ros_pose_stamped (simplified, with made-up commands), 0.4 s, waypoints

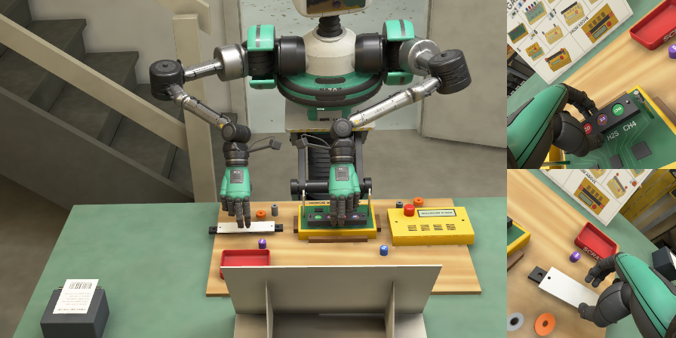R 553 -237 55, 2 1 -100, 100 0 2, 34, tips 15 22 124, 24 71 125, 7 71 125, -10 40 66, -21 39 60. L 566 1 65, 1 0 -100, -100 -1 -1, 29, tips 15 -24 124, 24 -68 126, 6 -68 125, -10 -40 63, -21 -40 56. Base. Camera 2077 -64 1151, -85 -8 -53, -6 100 -6
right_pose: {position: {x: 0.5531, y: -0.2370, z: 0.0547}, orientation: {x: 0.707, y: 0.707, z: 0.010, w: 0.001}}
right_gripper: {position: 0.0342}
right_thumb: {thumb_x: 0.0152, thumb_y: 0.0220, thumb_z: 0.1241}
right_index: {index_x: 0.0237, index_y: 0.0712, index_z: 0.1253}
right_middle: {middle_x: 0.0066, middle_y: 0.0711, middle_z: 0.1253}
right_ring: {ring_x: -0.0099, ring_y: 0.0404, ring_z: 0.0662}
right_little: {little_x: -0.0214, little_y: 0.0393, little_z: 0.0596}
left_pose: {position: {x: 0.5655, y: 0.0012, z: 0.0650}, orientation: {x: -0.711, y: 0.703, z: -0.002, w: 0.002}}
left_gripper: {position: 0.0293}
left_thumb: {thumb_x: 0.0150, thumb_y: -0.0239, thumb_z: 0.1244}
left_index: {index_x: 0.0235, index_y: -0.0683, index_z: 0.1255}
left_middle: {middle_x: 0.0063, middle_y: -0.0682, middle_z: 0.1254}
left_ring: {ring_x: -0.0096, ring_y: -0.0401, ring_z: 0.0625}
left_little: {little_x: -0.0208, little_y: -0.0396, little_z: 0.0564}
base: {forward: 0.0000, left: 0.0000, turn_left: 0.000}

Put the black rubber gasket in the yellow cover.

right_pose: {position: {x: 0.5530, y: -0.2336, z: 0.0768}, orientation: {x: 0.705, y: 0.709, z: 0.009, w: -0.004}}
right_gripper: {position: 0.0345}
right_thumb: {thumb_x: 0.0148, thumb_y: 0.0214, thumb_z: 0.1245}
right_index: {index_x: 0.0236, index_y: 0.0711, index_z: 0.1259}
right_ring: {ring_x: -0.0098, ring_y: 0.0404, ring_z: 0.0662}
right_little: {little_x: -0.0214, little_y: 0.0386, little_z: 0.0590}
left_pose: {position: {x: 0.5661, y: 0.0012, z: 0.0989}, orientation: {x: -0.711, y: 0.704, z: -0.002, w: 0.001}}
left_gripper: {position: 0.0147}
left_thumb: {thumb_x: 0.0158, thumb_y: -0.0382, thumb_z: 0.1214}
left_index: {index_x: 0.0228, index_y: -0.0622, index_z: 0.1243}
left_middle: {middle_x: 0.0055, middle_y: -0.0602, middle_z: 0.1223}
left_ring: {ring_x: -0.0095, ring_y: -0.0401, ring_z: 0.0584}
left_little: {little_x: -0.0207, little_y: -0.0401, little_z: 0.0534}
base: {forward: 0.0003, left: 0.0001, turn_left: 0.000}
